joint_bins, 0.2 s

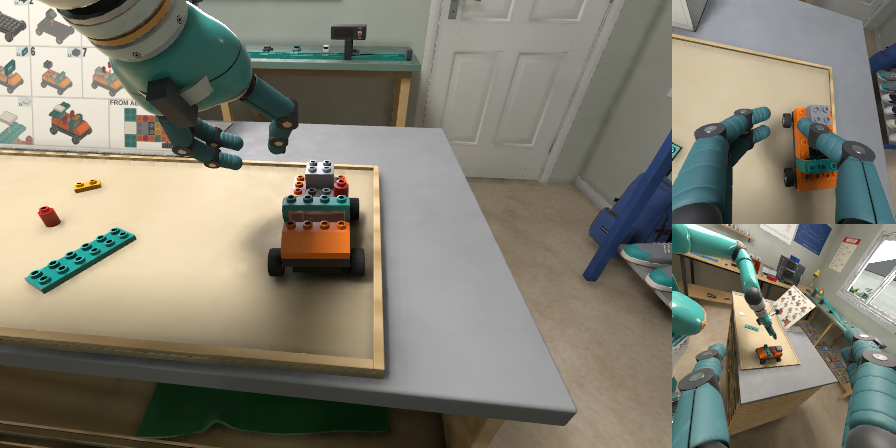R joints 11 56 52 139 124 -74 52, 289 -242 407, 45 86 -23, 84 -33 43, 126, tips 0 -75 146, 12 74 147, -12 74 147. L joints 88 61 -88 126 -142 66 15, 499 120 114, 63 -13 -77, 1 -98 18, 29, tips 0 24 145, 12 -23 146, -12 -23 146. Torso joints 472. Base. Head 5 35. Camera 195 8 240, 81 7 -58, 9 -100 0

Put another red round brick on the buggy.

128 128 129 128 128 128 128 255 128 128 128 128 128 128 128 128 128 126 152 120 131 118 120 118 60 128 128 128 128 128 128 128 128 128 128 128 128 128 128 128
